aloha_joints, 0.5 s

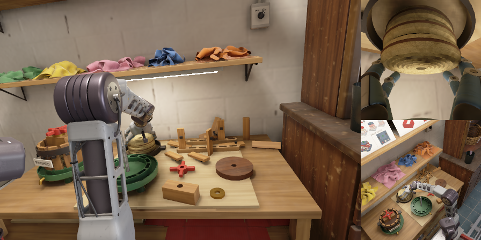R joints -3 5 109 38 31 -145, 866 106 84, 61 34 -72, -50 87 -1, 126, tips 19 -72 147, 18 71 146, -18 56 148, -18 -55 148. Torso joints 14. Base. Camera -54 -240 458, 94 14 -31, 11 -99 -11
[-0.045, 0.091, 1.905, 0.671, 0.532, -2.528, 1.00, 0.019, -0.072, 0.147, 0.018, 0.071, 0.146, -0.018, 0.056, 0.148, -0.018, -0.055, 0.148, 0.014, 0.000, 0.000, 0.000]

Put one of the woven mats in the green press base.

[-0.046, -0.001, 1.849, 0.512, 0.675, -2.333, 0.89, 0.018, -0.022, 0.150, 0.018, -0.001, 0.143, -0.018, -0.008, 0.132, -0.018, 0.009, 0.131, 0.014, 0.000, 0.000, 0.000]
